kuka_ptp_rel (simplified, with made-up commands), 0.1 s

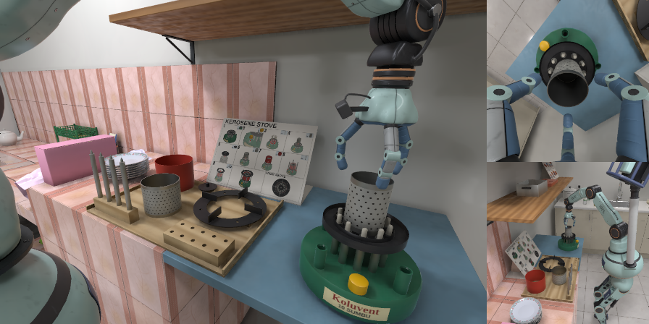R joints 42 36 79 6 59 -60, 428 -387 257, 0 1 -100, 96 27 0, 93, tips 0 -54 146, 47 27 147, -47 28 147. Torso joints 288. Base. Camera -50 -365 406, 83 45 -32, 48 -88 1

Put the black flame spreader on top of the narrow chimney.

PTP_REL {A1 -0.07, A2 -0.30, A3 -0.10, A4 -0.03, A5 0.39, A6 -0.13}
GRIP(79.0)
SET_thumb({thumb_x 0.0, thumb_y 6.1, thumb_z 0.0})
SET_index({index_x -5.6, index_y -3.0, index_z 0.0})
SET_middle({middle_x 5.0, middle_y -3.1, middle_z 0.0})
